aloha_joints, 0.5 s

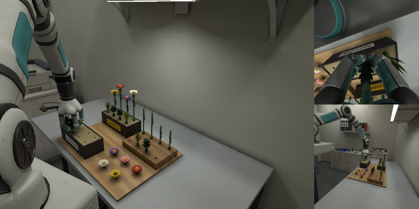R joints -40 48 89 0 42 40, 513 380 94, 0 0 -100, 100 0 0, 6, tips 0 -12 147, 10 -3 146, 6 8 146, -6 9 146, -12 -3 146. Torso joints 747. Camera -31 -310 589, 82 40 -41, 46 -89 4
[-0.697, 0.844, 1.561, -0.001, 0.735, 0.699, 0.04, 0.000, -0.012, 0.147, 0.010, -0.003, 0.146, 0.006, 0.008, 0.146, -0.006, 0.009, 0.146, -0.012, -0.003, 0.146, 0.747]

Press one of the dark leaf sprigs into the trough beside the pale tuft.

[-0.694, 0.838, 1.567, 0.002, 0.734, 0.693, 0.01, 0.000, -0.012, 0.147, 0.010, -0.003, 0.147, 0.005, 0.009, 0.146, -0.006, 0.009, 0.146, -0.012, -0.003, 0.146, 0.748]
